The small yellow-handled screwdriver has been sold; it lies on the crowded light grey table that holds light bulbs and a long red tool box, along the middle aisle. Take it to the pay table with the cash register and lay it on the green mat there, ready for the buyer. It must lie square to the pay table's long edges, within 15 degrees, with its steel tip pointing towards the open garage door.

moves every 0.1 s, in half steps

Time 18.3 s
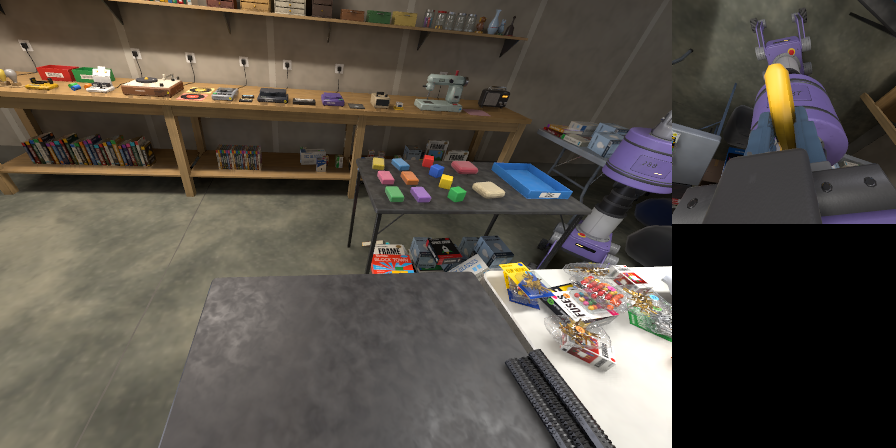C536 R908561567515597517427499569025e930467595

B488464478
B486460475
B484456472
B482452469
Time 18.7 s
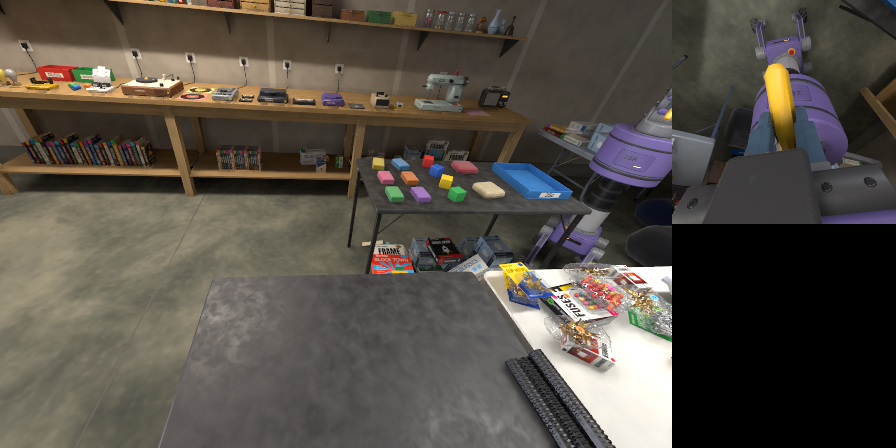C536 R895561589516597515433500574025e919467614

B480447466
B479443464
B478441463
B477438461
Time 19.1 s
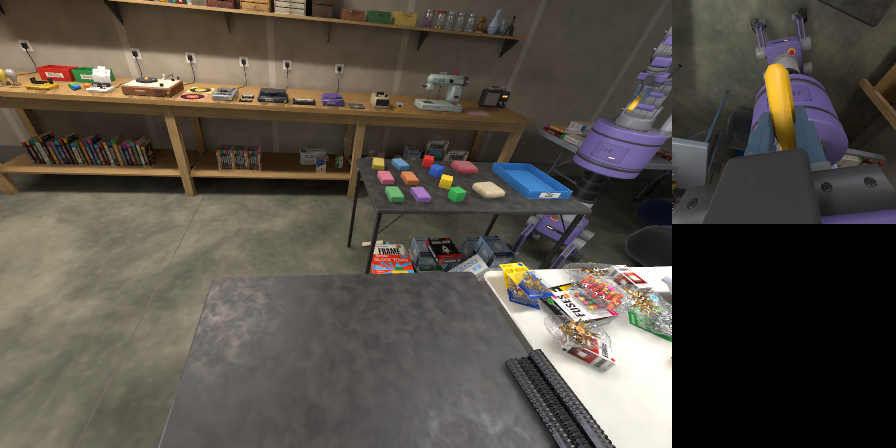C536 R879561622518597513442500581025e907467643

B476436459
B476435459
B475432458
B475432457
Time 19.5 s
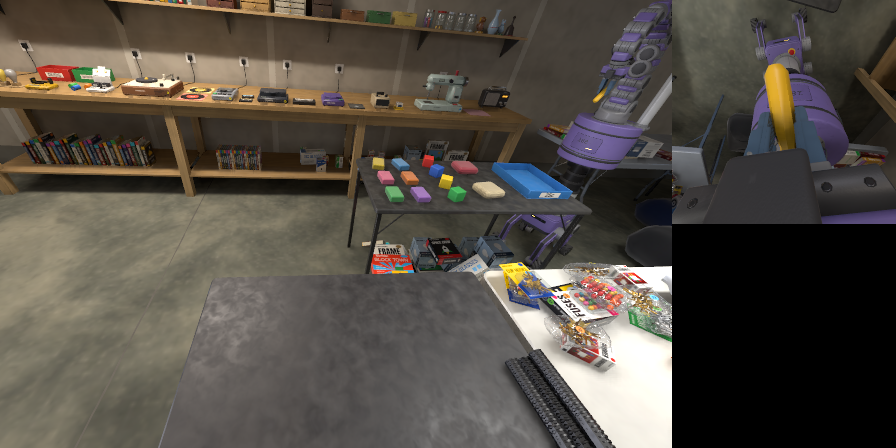C536 R866561662520597511453500588025e896467678

B475432457
B474432457
B475433458
B476434458
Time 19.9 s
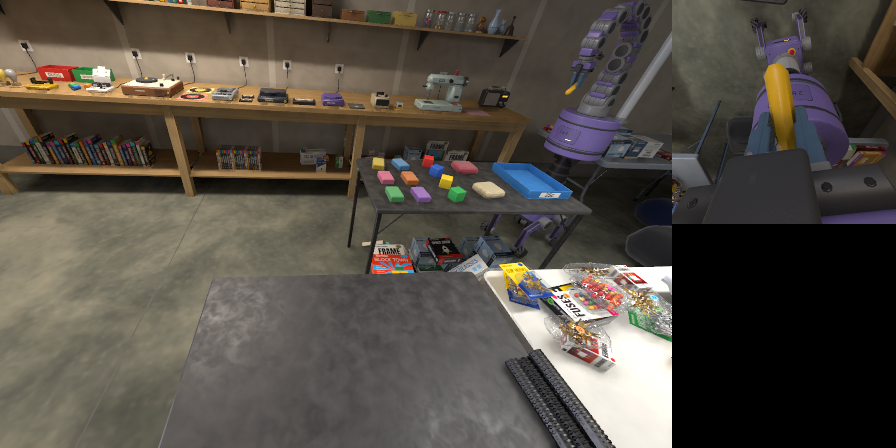C536 R858561704521597508465500594025e890467716

B476436459
B477438461
B479442463
B479444464
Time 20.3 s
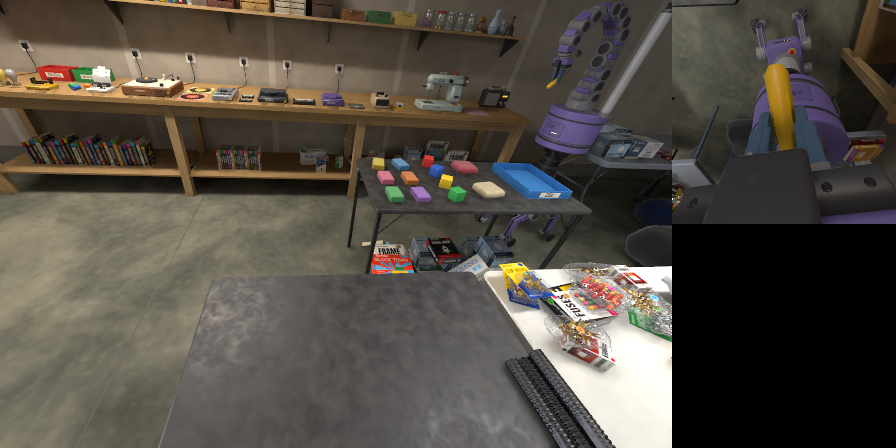C536 R855561742522597505476500597025e889467751

B481447467
B482450470
B484455472
B486461475
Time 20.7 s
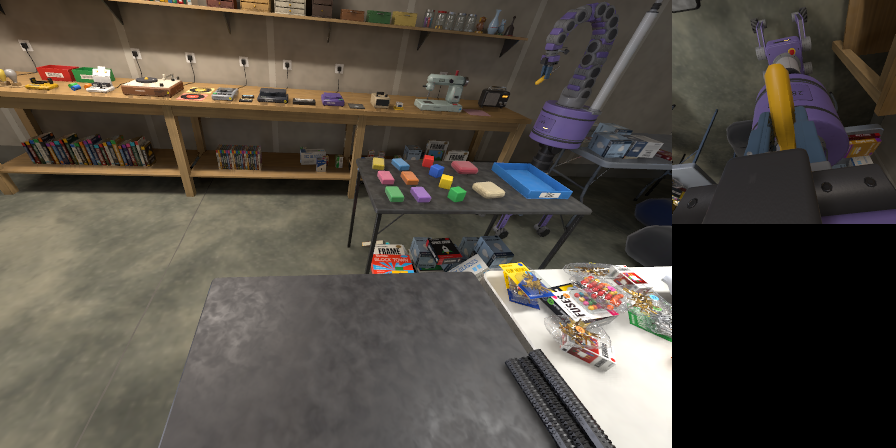C536 R856561772522597503485500599025e891467778

B488466478
B490471481
B492476485
B493481489
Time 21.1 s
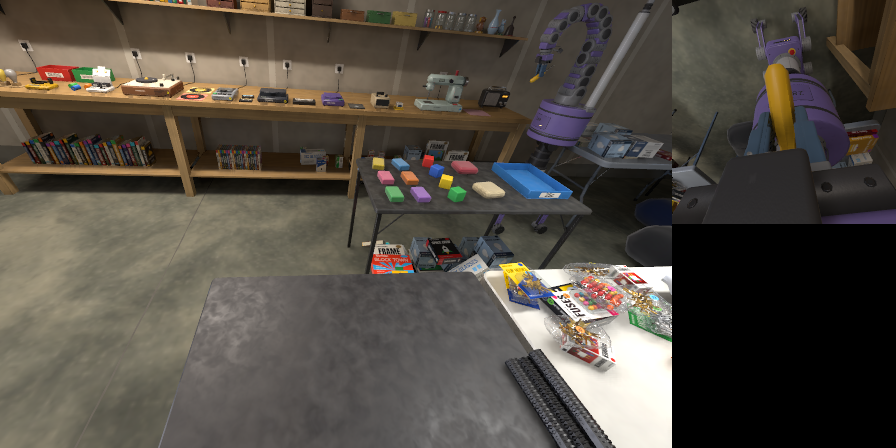C536 R858561789522597502490500600025e893467795

B495487492
B498493495
hold
hold
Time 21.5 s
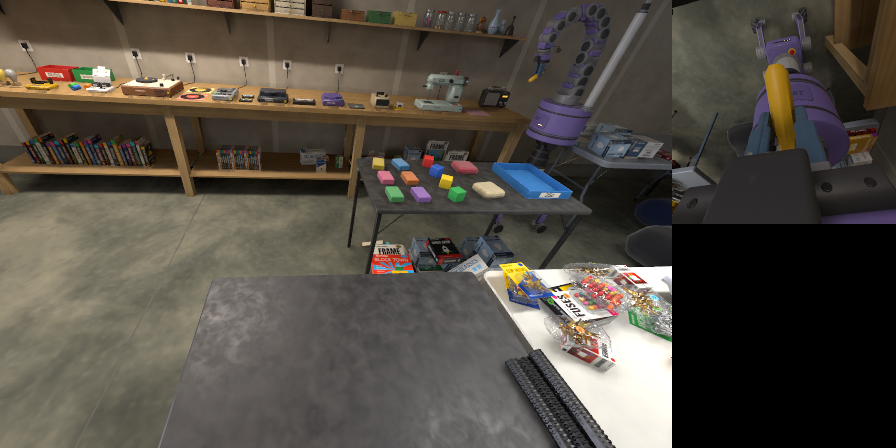C536 R859561793522597502492500600025e894467799

hold
hold
hold
hold
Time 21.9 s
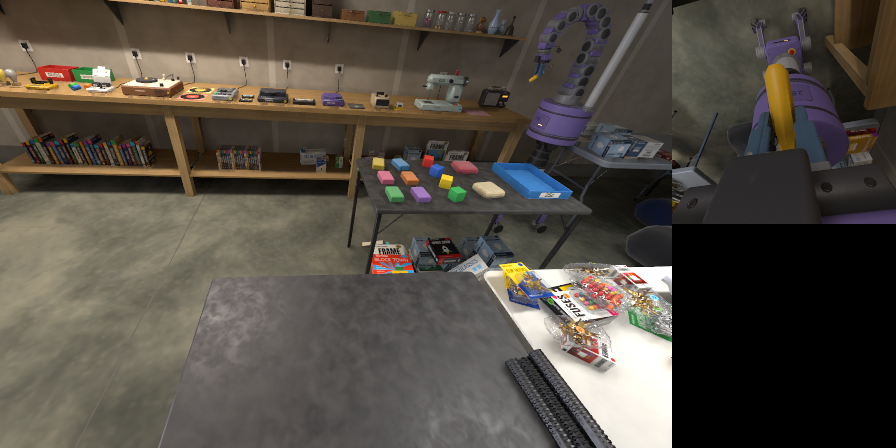C536 R859561792522597502492500600025e894467800

B501500500
B504500500
B508501500
B512501500
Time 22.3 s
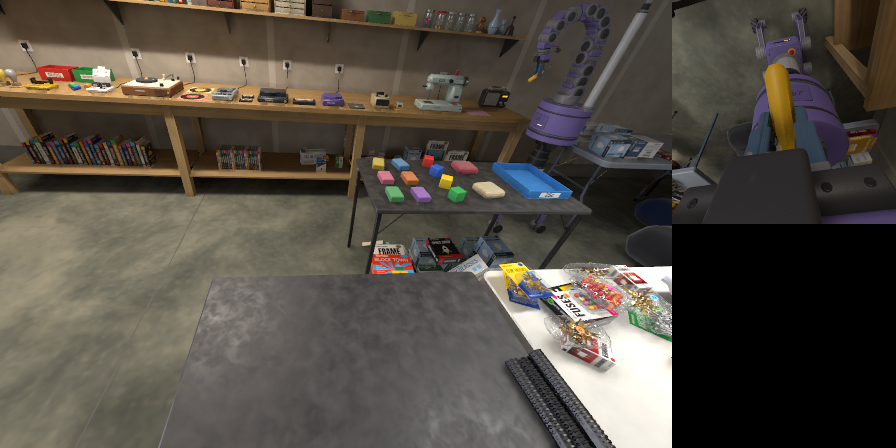C536 R857561792522597502492500600025e892467800

B515500500
B518500500
B521501500
B524501500
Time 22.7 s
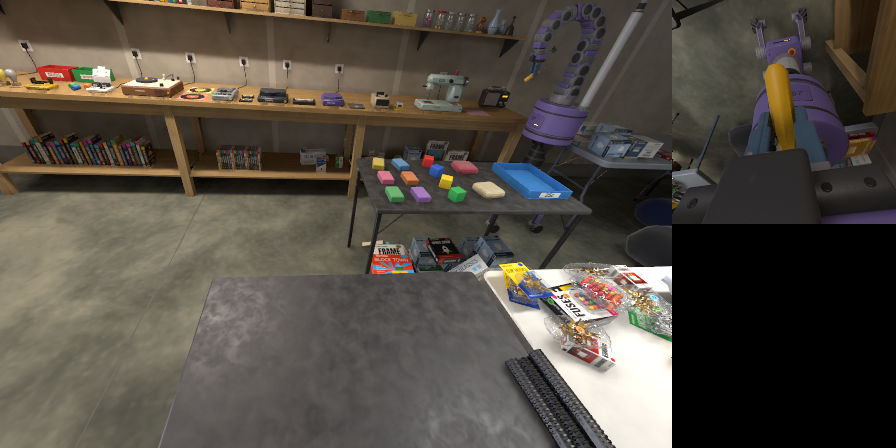C536 R848561791522597502492500600025e885467799

B528500500
B531500500
B534501500
B537501500
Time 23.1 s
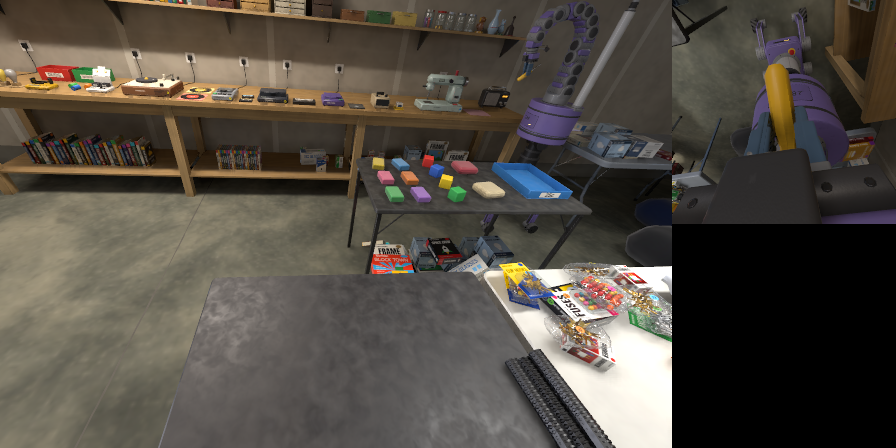C536 R834561790522598502492500600025e871467797

B540501500
B543501500
B546501500
B548501500
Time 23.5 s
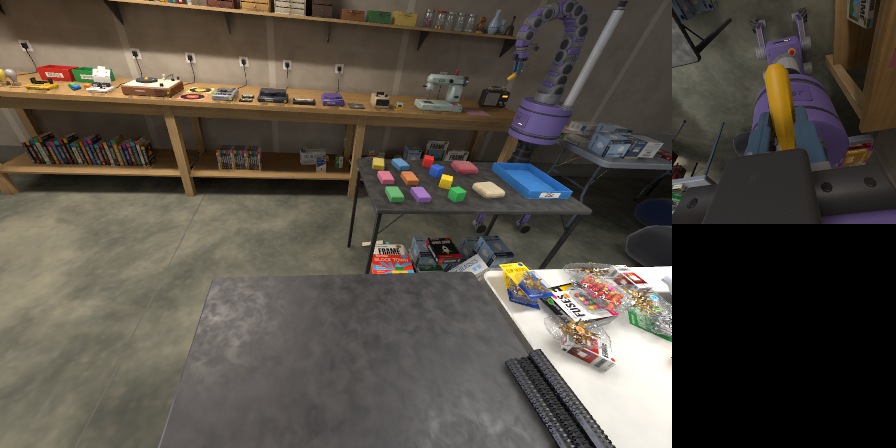C536 R815561788522597502492500600025e853467795

B551501500
B554501500
B556501500
B557501500
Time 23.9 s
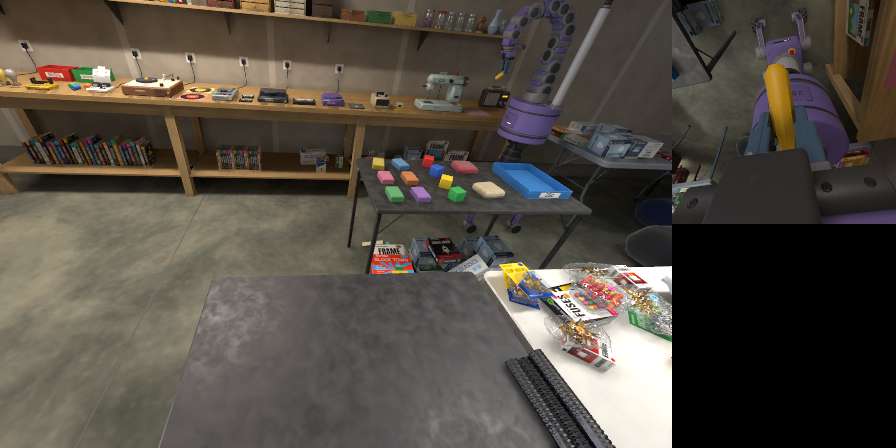C536 R791561785522597502492500600025e829467793

B561501500
B563502500
B564502500
B565501500
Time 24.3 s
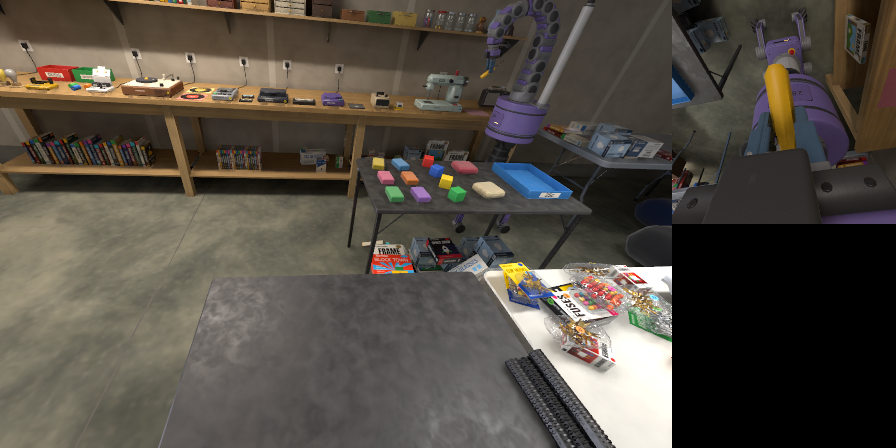C536 R764561782522597502492500600025e802467790

B567501500
B569501500
B570501500
B572502500
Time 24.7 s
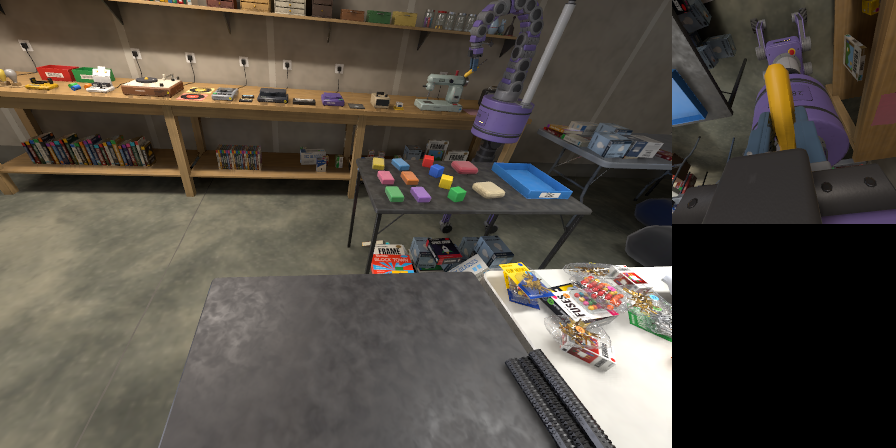C536 R733561779522597502492500600025e772467787

B573502500
B574502500
B573501500
B575501500
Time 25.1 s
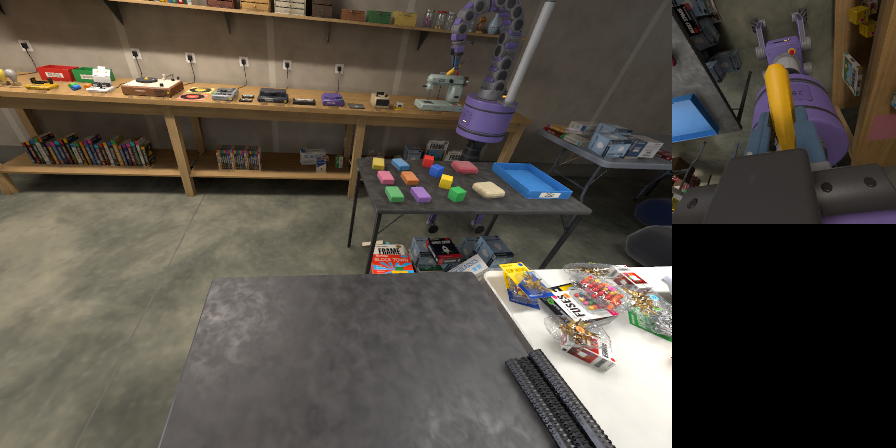C536 R701561775522597502492500600025e740467783

B576502500
B576502500
B575501500
B577501500
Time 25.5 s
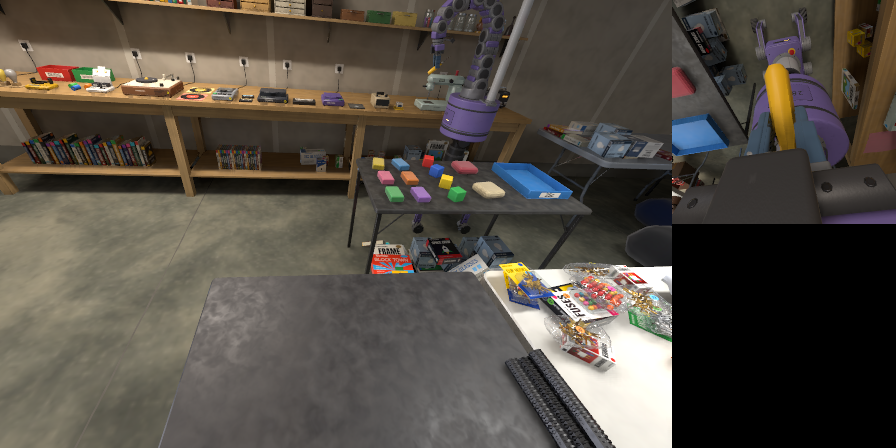C536 R668561772522598502492500600025e707467780

B575502500
B576502500
B576502500
B575501500
